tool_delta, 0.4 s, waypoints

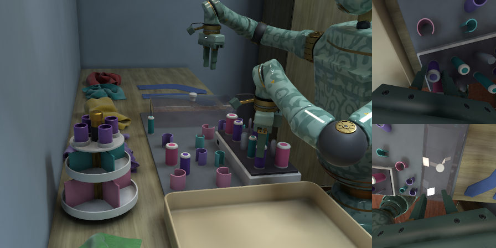R 103 310 1444, 0 100 0, -51 0 86, 37. L 225 438 955, 0 100 0, 26 0 97, 37. Base. Camera 1331, 1 36 93, 100 -4 0

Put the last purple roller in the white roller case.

R500500500 L531497452500501504503 B500500500
